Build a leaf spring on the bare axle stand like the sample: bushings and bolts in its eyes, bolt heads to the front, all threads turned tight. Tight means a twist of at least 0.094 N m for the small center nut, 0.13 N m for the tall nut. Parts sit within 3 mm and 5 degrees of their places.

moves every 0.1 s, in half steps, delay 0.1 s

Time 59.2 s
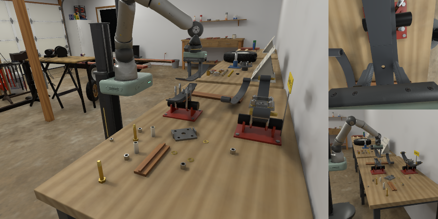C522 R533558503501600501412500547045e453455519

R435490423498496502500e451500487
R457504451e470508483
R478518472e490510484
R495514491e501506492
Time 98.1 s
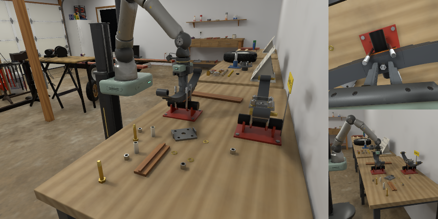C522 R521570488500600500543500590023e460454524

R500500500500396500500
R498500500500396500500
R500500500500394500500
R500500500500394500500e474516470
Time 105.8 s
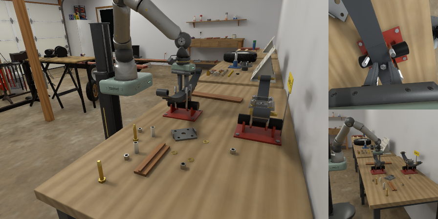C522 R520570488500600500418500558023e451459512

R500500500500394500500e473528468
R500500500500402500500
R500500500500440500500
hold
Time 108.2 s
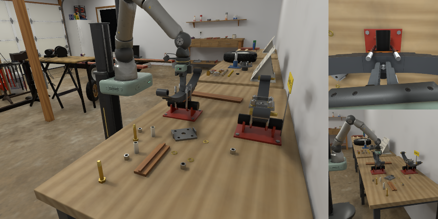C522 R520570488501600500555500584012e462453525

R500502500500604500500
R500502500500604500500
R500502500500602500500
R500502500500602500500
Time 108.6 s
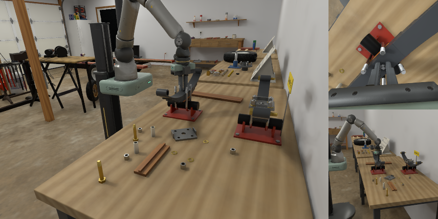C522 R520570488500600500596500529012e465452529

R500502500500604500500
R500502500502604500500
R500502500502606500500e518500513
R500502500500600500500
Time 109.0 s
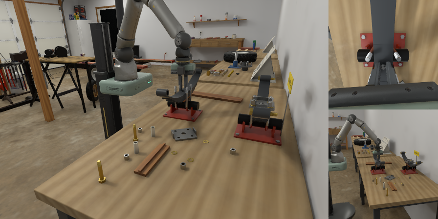C522 R520570488500600500584500445012e471451534

R500502498500562500500
R500502500500522500500
hold
hold
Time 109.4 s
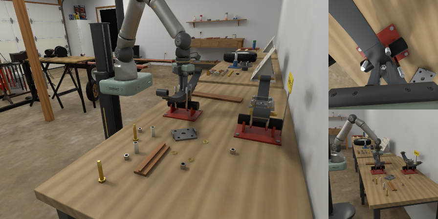C522 R520570488500600500558500419013e472451536

R500500500500502500510
hold
hold
hold
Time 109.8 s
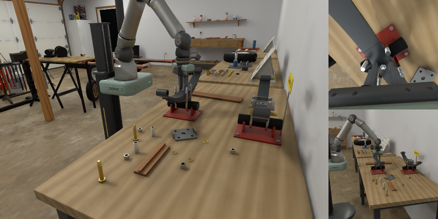C522 R520570489500600500557500418023e472451536

R500496498
R500478500
R500452500
R499428494500500502500
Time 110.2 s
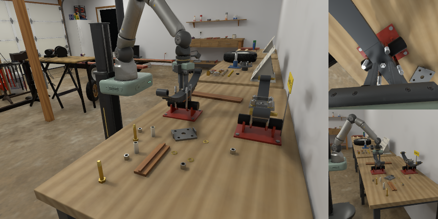C522 R520567488500600500557500418023e471451536

R499420482500504502503
R497444451499510504500
R494476418499518506515
R494504390499524508500
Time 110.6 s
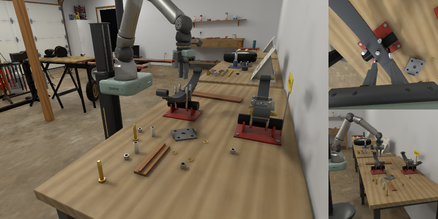C522 R520553481498600500553501415040e468448540

R492516375497528510523e535554426
R491520369495528509500
R489522369495528507522
R492524379495528507500
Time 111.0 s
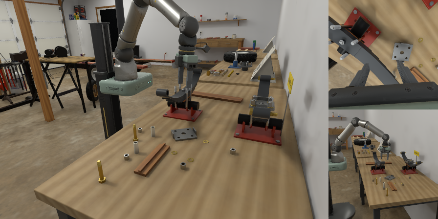C522 R518557450490600499531502405087e477463520

R494534392495524507519
R495554424495516505500
R496576459498508502504
R500584486498504500500
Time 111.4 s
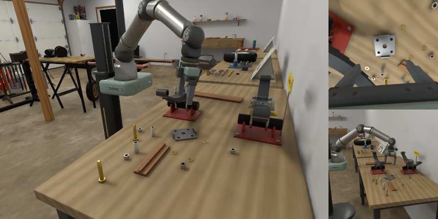C522 R516568433486599498518501402110e483479508

R501588496
R502588500
R502586500
R500570502
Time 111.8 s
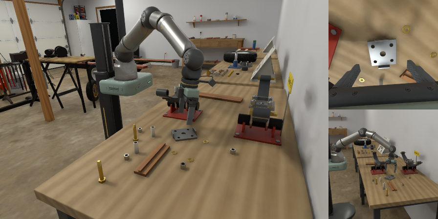C522 R517587432486599498517500402110e486488505

R500550502e502524488
R500526500e497514491
hold
hold
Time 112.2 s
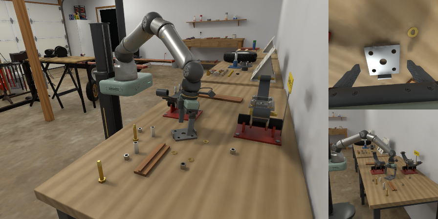C522 R517594432486599498518500402110e487492503

hold
R500500500
hold
R500502500
R498516500
R496532499
R496536499
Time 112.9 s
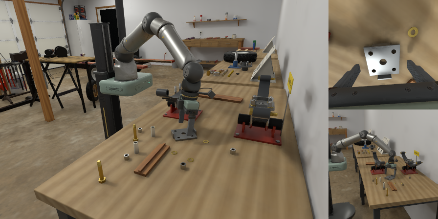C522 R516597433486599498518500402110e487493502

R496528499
R498514500
hold
R500502500
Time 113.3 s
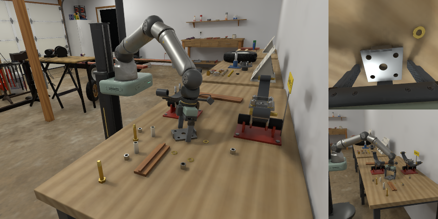C522 R516602432486599498518500402110e487495501

R500500500500500500460
R500500500500500500460
R500500500500500500460
R500500500500500500490
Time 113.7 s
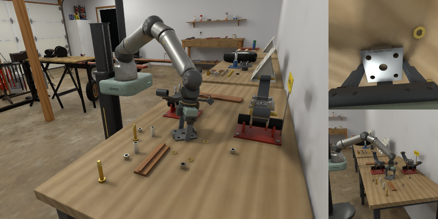C522 R516602432486599498517500402088e487496501

R500500500500500500490
R500500500500500500490
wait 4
R506480503
R511460510
R527444522
R539436534
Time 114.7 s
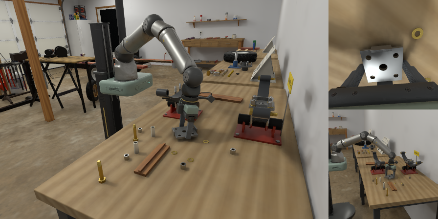C522 R517598433486599498517500402088e487493503

R541432535
R528426527
R516408515
R507390505
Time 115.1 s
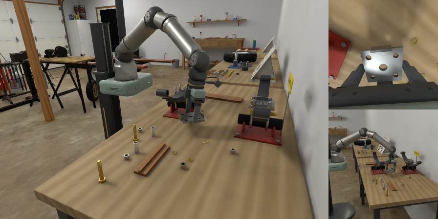C522 R524584440486599497517500402088e489485510

R499384504500498500500e477452519
R498394512500492500500
R496424538500478498500
R494458570502462498500
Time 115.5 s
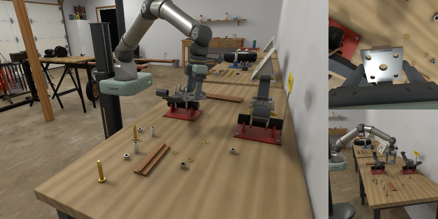C522 R525558443487599497522500403088e483470517

R490482596500448500500
R489494612500438500500
R488498620500434500500
R488500618500434500500
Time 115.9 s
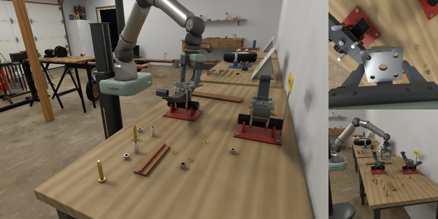C522 R523555461489599493555500416088e478458529

R490500608500440502500
R493502590500450502500
R493512558500468502500
R498522530502484502500
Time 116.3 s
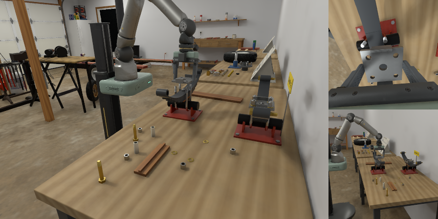C522 R521557486494599487588499452088e469447543

R500516510
R500504502500500500500
hold
hold
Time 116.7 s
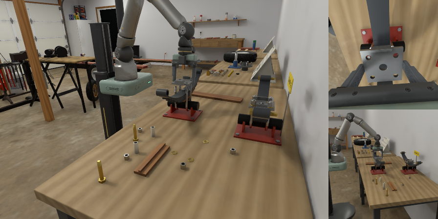C522 R521560489494599488590500456088e469447543

hold
hold
R498508500
R498522500
R498532500
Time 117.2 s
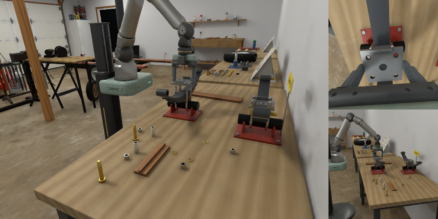C522 R521561488494599488590500456088e470447542

R500534500e511512481
R500534500
R500528500
R500516502
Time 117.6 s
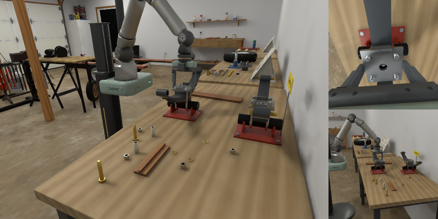C522 R520569488494599488590500455088e472450539

hold
R500496500
hold
R500500500500500500514
hold
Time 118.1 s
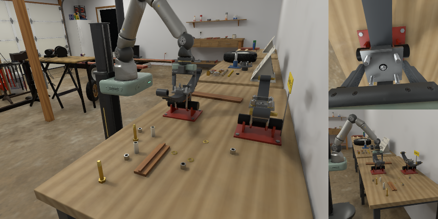C522 R520571488494599488590500456088e474451538

hold
hold
R500496500
R500476500
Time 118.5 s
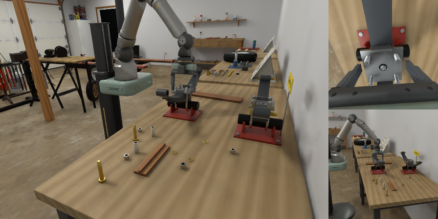C522 R520571488494599488590500456102e474451538

R504454499500500498491
R522436491502500498500
R543434480504500499477
R572466468507500497500
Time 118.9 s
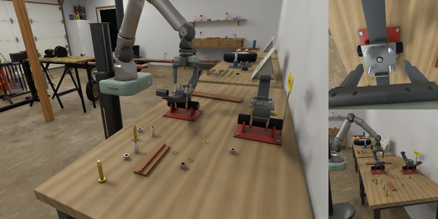C522 R525558486495599489590500455073e471449540

R595502458509500497480
R608530452509500495500
R608544452509500495486
R598560456509500495500
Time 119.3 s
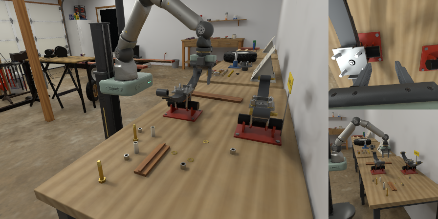C522 R547562476497600496589500455039e485463528

R584574464507500495494e557592444
R560584475
R537588481503500496500
R520576491
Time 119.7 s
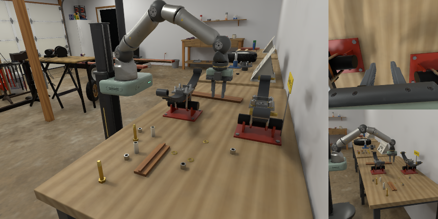C522 R561580470500600500590501455033e496481518

R507554495
R502528500
hold
hold
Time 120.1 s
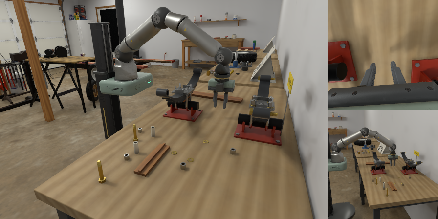C522 R562587470500600500590500455033e498486517

hold
B500499500
B499493500
B499482500
B500468500
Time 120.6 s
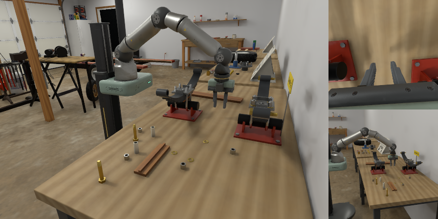C522 R562587469500600500590500455033e497486516

B499457500
B499448500
B499442501
B498438501
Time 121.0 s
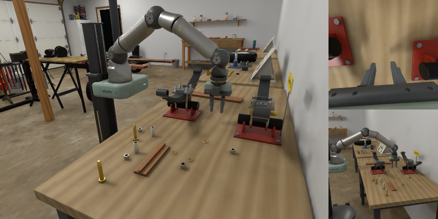C522 R554587453500600500589500455033e490486500

B499438500
B499441500
B498447500
B499455500
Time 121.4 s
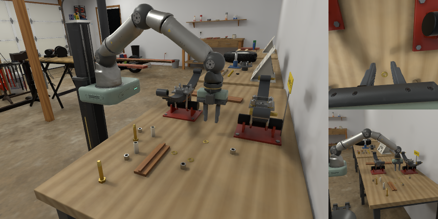C522 R542587429500600500590500456033e477486476

B500465500
B499477500
B499490500
hold
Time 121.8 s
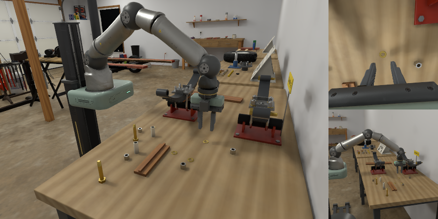C522 R534587414500600500590500456033e470486461

hold
hold
hold
hold
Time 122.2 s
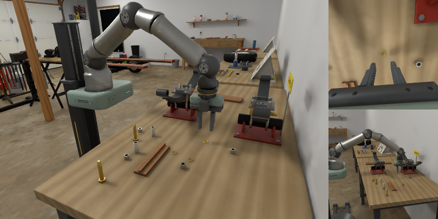C522 R535587415500600500590500456033e470486462

hold
R503516505
R506532511
R506538513
R504532511
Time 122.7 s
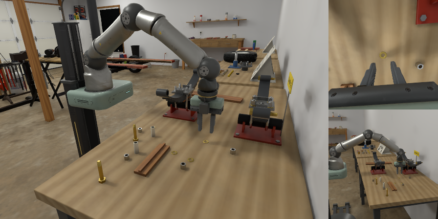C522 R535590416500600500590500456033e471487462

R503518507
hold
hold
hold
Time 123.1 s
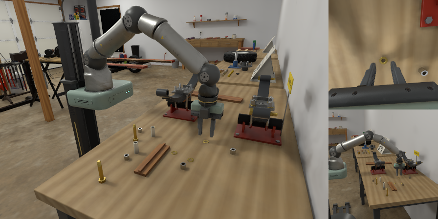C522 R536595417500600500590500456033e472489462

hold
R502500500
R502500502
R502500502
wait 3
R500516500
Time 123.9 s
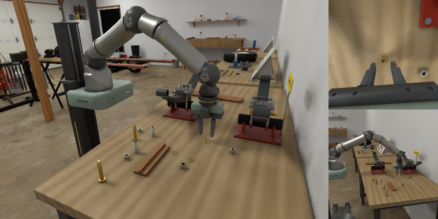C522 R536595417500600500590500456033e473489462

R500534500
R500538500
R500528500
R498516500
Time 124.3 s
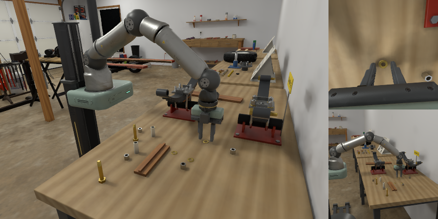C522 R536600417500600500590500456033e474492461

hold
hold
R500500500500502500467
hold
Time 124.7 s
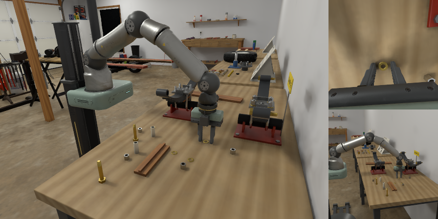C522 R536602417500600500589500455033e474493461

hold
hold
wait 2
R500478502
R499452506
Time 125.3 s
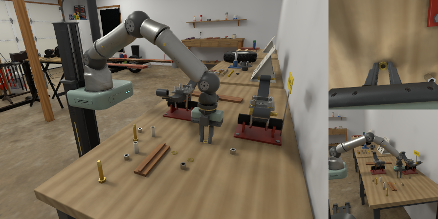C522 R536602417500600500589500455021e474493461

R499426522
R497410544
R493412574
R492426594
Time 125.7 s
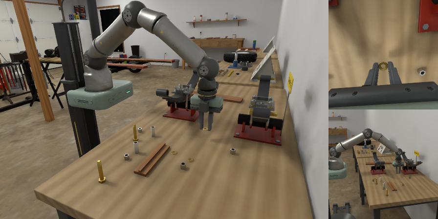C522 R536587422501600500589499455021e471482466

R492436606500498502500e473428559
R491442612
R491446614
R491448614502500500500
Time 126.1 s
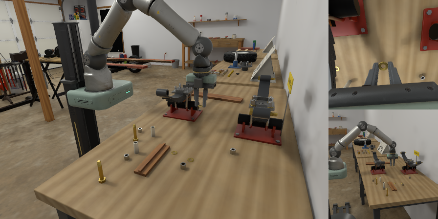C522 R534571448500600499590499456021e464462483

R491446612
R491446612
R492448610
R492454606
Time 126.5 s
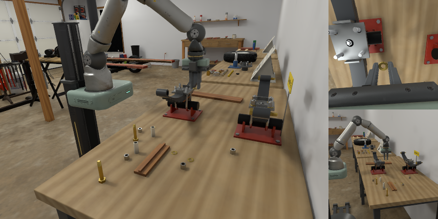C522 R532561470501600500590499455021e458454493

R493476588
R496504566
R499526536
R500534516500498500500
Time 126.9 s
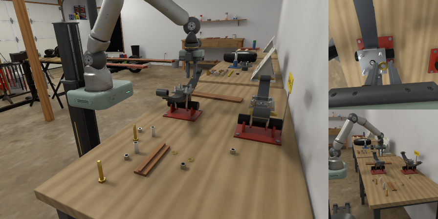C522 R530556490500600500590500456021e455450503

R499524504
R500510500
hold
hold
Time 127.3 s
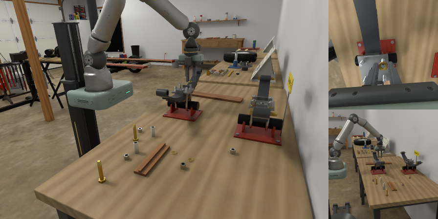C522 R530560492500600500590500456021e456450503

hold
R500510500
R500520500
R500528500
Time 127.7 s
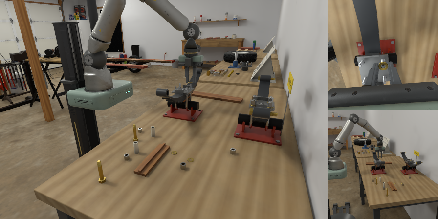C522 R530562491500600500590500456021e457451503

R500532502
R500532500
R500526500e512510490
R500512500
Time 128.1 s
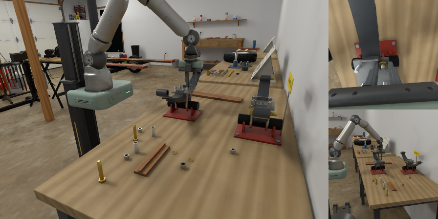C522 R530569492500600500590500456021e460453501

R500504500
hold
hold
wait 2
R500500500500500500510
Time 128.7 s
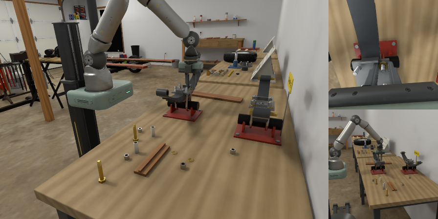C522 R530569492500600500590500456021e460454501

R500500500500500500508
R500494500
R500474500
R499450496
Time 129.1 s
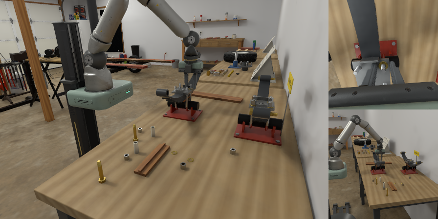C522 R530567492500600500590500456029e459453501

R496434485500494500500
R491436466500486500500
R482462433500474500500
R472492403500462500500
